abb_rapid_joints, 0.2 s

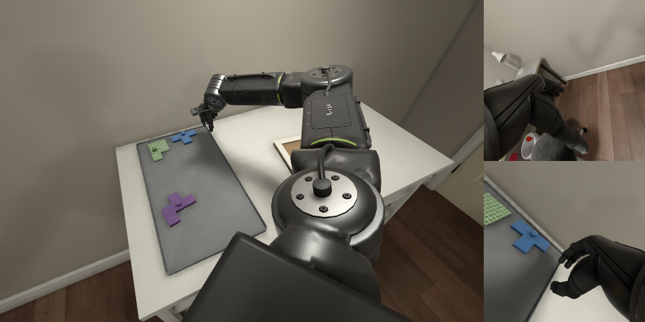R joints 72 81 -89 81 63 -45 47, 508 -581 874, -1 0 -100, 84 -54 -1, 31, tips 12 17 104, 20 61 105, 5 61 105, -8 34 55, -18 33 50. L joints -67 55 96 141 91 -80 16, 282 412 1056, 0 0 -100, -100 0 0, 81, tips 13 10 103, 18 -89 104, 3 -90 105, -11 -90 102, -24 -88 86. Torso joints 696. Base. Head -61 46. Camera 90 -71 1368, 34 -61 -72, -87 -49 0
T_ROB_R: MoveAbsJ [72.5,81.4,-88.9,81.3,62.8,-44.9,46.6], vmax, fine, tool0;
T_ROB_R: g_MoveTo 31.3;
T_ROB_R: Set_thumb [12.3,17.4,104.2];
T_ROB_R: Set_index [19.6,61.3,105.1];
T_ROB_R: Set_middle [4.7,61.4,104.7];
T_ROB_R: Set_ring [-8.2,33.6,55.2];
T_ROB_R: Set_little [-17.9,32.7,49.9];
T_ROB_L: MoveAbsJ [-66.6,54.9,95.9,141.0,90.8,-80.4,16.3], vmax, fine, tool0;
T_ROB_L: g_MoveTo 80.6;
T_ROB_L: Set_thumb [12.7,10.4,103.3];
T_ROB_L: Set_index [17.7,-89.0,104.3];
T_ROB_L: Set_middle [3.4,-89.5,105.2];
T_ROB_L: Set_ring [-10.5,-90.1,102.1];
T_ROB_L: Set_little [-23.6,-87.9,85.7];
Set_torso [696.3];
Set_base [0.0,0.0,0.0];
Set_head [-61.0,46.0];

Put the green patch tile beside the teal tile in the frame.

T_ROB_R: MoveAbsJ [76.8,72.0,-91.9,75.4,69.3,-41.7,33.6], vmax, fine, tool0;
T_ROB_R: g_MoveTo 31.0;
T_ROB_R: Set_thumb [12.5,18.0,104.1];
T_ROB_R: Set_index [19.6,61.4,105.1];
T_ROB_R: Set_middle [4.5,60.6,104.9];
T_ROB_R: Set_ring [-8.3,33.9,54.9];
T_ROB_R: Set_little [-18.0,32.8,49.2];
T_ROB_L: MoveAbsJ [-66.6,55.1,96.1,140.9,91.1,-80.6,16.4], vmax, fine, tool0;
Set_torso [694.8];
Set_base [-0.1,0.0,0.0];
